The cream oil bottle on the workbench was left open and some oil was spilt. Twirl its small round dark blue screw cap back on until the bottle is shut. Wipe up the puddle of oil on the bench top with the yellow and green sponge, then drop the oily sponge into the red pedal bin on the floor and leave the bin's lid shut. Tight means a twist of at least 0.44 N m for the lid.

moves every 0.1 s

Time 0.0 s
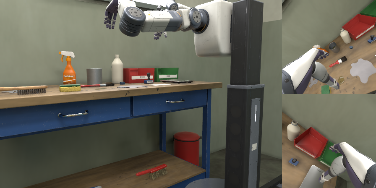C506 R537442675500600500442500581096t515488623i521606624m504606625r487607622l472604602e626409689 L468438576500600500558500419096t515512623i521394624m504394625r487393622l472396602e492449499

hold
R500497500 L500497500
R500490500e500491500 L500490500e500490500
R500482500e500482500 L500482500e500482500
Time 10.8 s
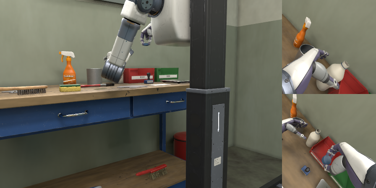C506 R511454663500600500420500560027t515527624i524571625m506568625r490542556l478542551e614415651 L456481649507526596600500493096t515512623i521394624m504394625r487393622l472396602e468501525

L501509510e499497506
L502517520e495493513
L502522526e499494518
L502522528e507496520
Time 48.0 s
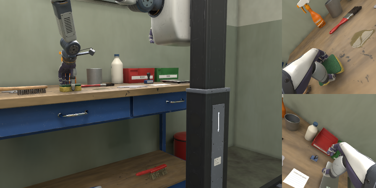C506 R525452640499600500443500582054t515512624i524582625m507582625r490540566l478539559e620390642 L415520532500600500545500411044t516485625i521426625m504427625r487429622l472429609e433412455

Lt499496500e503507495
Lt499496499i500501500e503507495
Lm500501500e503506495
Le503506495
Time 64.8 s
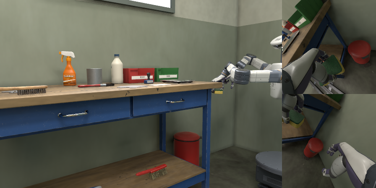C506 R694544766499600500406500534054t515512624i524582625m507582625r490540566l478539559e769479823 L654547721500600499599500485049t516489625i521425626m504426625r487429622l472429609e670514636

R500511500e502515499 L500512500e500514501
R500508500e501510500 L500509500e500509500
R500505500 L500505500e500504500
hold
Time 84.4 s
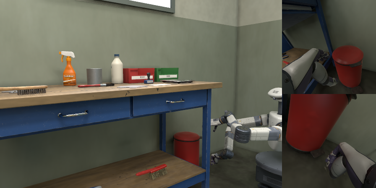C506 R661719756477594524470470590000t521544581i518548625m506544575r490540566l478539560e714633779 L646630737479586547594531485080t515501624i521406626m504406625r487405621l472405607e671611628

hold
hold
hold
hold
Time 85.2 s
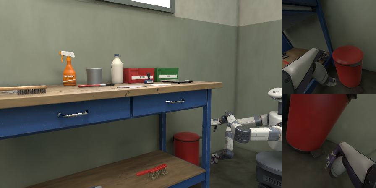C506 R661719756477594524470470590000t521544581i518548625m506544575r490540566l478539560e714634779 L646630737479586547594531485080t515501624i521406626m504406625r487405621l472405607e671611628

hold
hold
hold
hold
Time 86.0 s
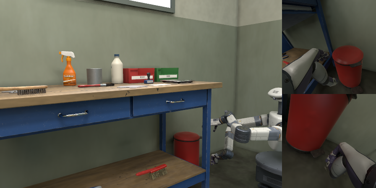C506 R661719756477594524470470590000t521544581i518548625m506544575r490540566l478539560e714634779 L646630737479586547594531485080t515501624i521406626m504406625r487405621l472405607e671611628

done
